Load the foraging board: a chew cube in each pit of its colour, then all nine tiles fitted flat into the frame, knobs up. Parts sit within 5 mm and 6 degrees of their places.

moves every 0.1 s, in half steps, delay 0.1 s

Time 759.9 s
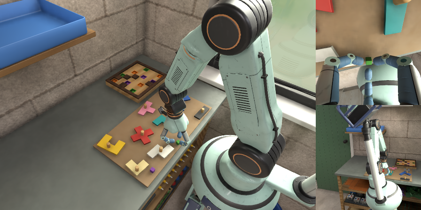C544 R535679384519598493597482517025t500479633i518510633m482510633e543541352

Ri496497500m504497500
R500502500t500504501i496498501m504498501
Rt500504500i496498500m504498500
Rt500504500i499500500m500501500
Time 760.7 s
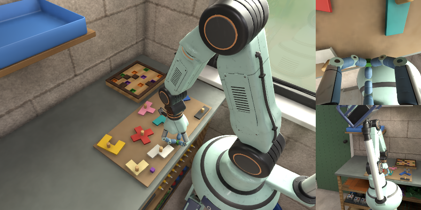C544 R535679384519598493597483517013t500486632i512507632m487508633e542541353

R491472527500496500500m504498497
R482476552500488500500i497499498
R473476579499476498500
R466474601500464500500
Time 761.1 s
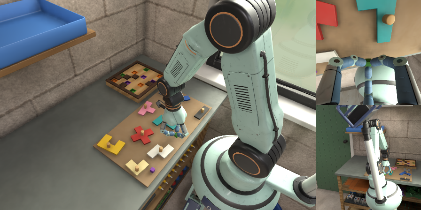C544 R532674392519598494596483523013t500485632i513507632m487507633e544540353

R463478613500454500500
R461482616502448499500
R461490614503446501500
R464496611503444501500
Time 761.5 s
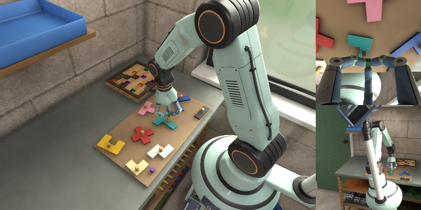C544 R524669417521598501582482555013t500485632i513507632m487507633e541544363

R466500606502444499500
R466500601502444499500
R466500601501444502500
R466500601501444502500
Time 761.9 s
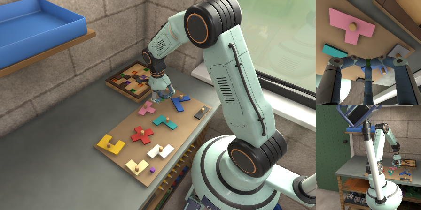C544 R517668440519598509552482584013t500485632i513507632m487507633e538550375

R466502601503444501500m503497497
R467502603503444501500
R464500606503444501500
R464500611501444502500
